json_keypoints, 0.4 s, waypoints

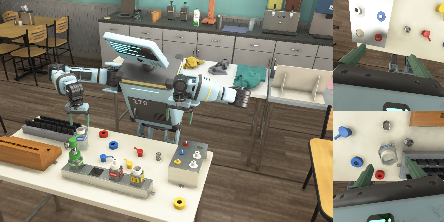R 413 -291 167, 1 0 -100, 23 -97 0, 80. L 323 249 252, 0 0 -100, -1 -100 0, 110. Base. Camera 1616 575 1049, -83 -25 -49, -30 95 3
{"right": {"points": [412.4, -290.8, 287.2, 401.5, -241.9, 167.3, 424.8, -339.1, 167.2]}, "left": {"points": [323.0, 249.1, 372.0, 322.0, 184.0, 252.0, 323.0, 314.0, 251.9]}, "base": [0.0, 0.0, 0.000]}

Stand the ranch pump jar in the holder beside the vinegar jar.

{"right": {"points": [413.0, -289.6, 219.8, 400.3, -241.3, 99.8, 427.1, -337.5, 99.8]}, "left": {"points": [323.3, 248.9, 371.9, 322.3, 183.7, 252.0, 323.3, 313.7, 251.8]}, "base": [-0.2, 0.2, 0.000]}
